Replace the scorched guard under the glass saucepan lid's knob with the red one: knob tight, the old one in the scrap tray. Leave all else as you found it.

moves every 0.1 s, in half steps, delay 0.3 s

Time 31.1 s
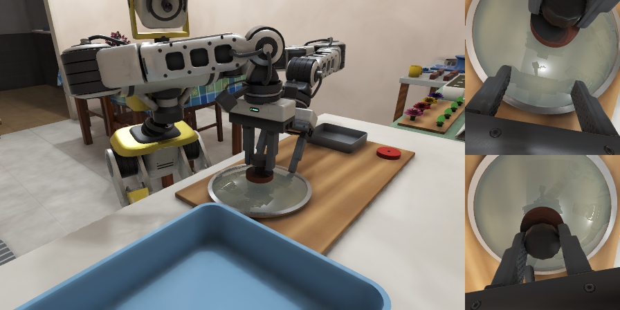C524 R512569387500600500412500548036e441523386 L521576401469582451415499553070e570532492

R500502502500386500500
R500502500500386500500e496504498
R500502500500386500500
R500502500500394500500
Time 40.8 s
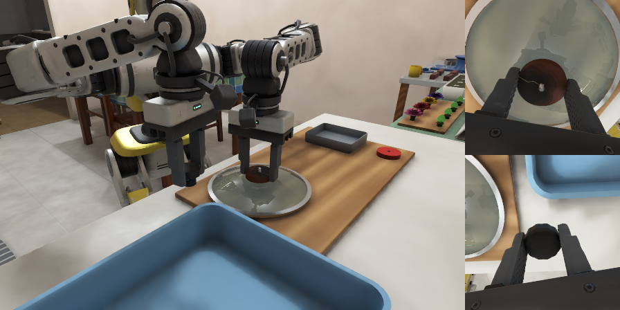C524 R482560358500600500448500415036e415523378 L512574387500600500415500553052e541519453

L500464500
L509460509
L524466525
L541478544
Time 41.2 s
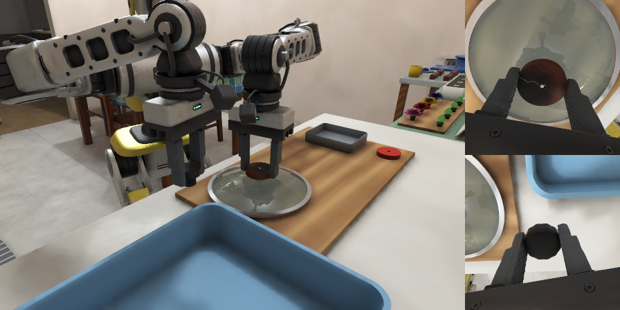C524 R482560358500600500448500415036e415523378 L512570387500600500415500553052e541517453

L558490561e562488562
L569500572e567492572
L571502578
L571502578
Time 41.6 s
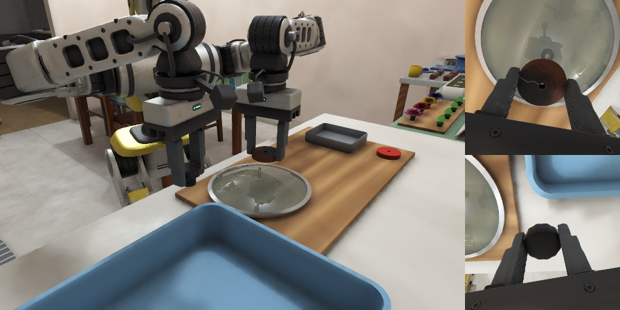C524 R482560358500600500448500415036e415523378 L517564392500600500415500553052e546515458

L571502576
L571504576
L571502576e539508586
L571502576e532506588
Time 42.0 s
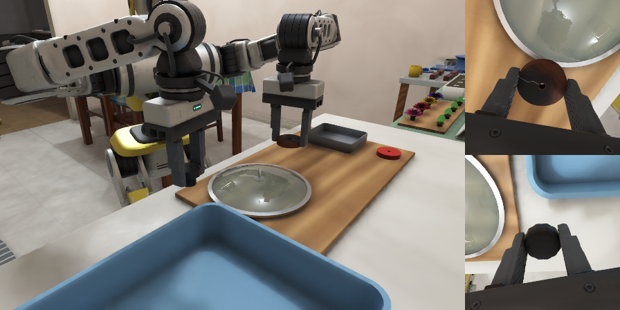C524 R482560358500600500448500415036e415523378 L531564408500600499415500553052e559514474

L571502576
L571502576
L571502576
L567504572
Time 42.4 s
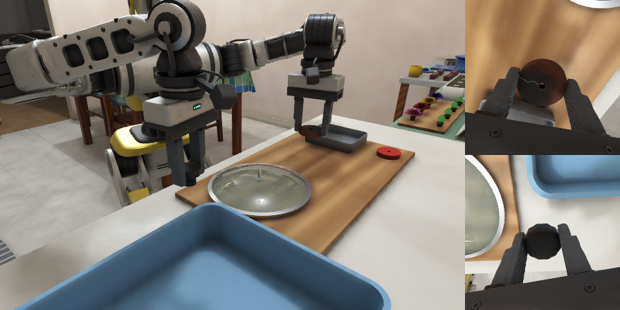C524 R482560358500600500448500415036e415523378 L546565424500600500415500553052e568517493

L560508564
L545516549
L526522530
L511520513
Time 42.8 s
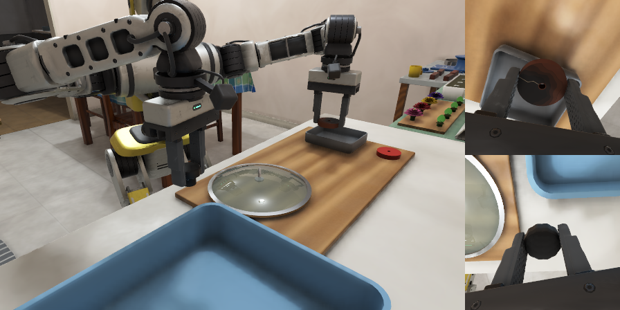C524 R482560358500600500448500415036e415523378 L561566441500600500415500553052e571522511

L504510504
hold
hold
L500520498e500498502
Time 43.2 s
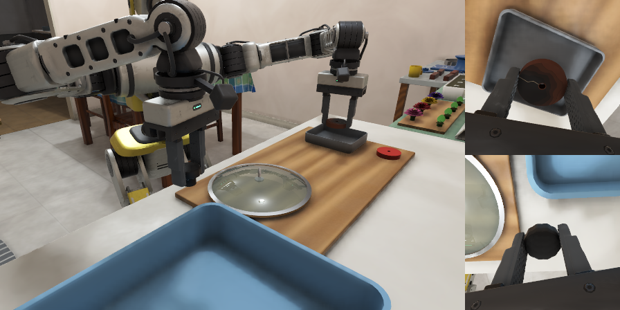C524 R482560358500600500448500415036e415523378 L567569448500600500415500553052e571525519

L500540498
R500500500 L500544500
L500538500
L500524498
